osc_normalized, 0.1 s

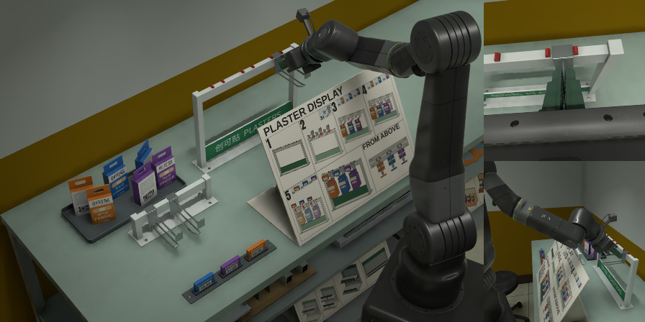R 572 -274 229, 69 -26 -67, -36 -93 0, 3. Base. Camera -143 1178 1363, 37 -64 -67, -87 -49 -2

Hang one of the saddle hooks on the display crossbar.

[0.000, 0.000, 0.000, 0.000, 0.000, 0.000, 0.56, 0.000, 0.000, 0.000]
